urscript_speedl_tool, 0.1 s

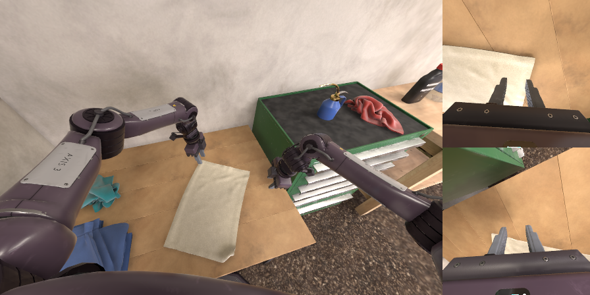R 210 641 367, -14 97 17, -4 17 -98, 35. L -97 646 497, 19 98 -5, 25 0 97, 35. Base. Head 9 49. Camera 1508, 0 75 66, 100 0 0

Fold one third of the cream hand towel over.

speedl(in_tool([-0.151, -0.096, 0.049, -0.20, -0.01, 0.29]), a=5) # right
rq_move(173) # right
speedl(in_tool([0.005, 0.003, 0.002, 0.00, 0.00, 0.00]), a=5) # left
rq_move(175) # left
set_base([0.000, 0.000, 0.00])
set_head([0.00, 0.00])
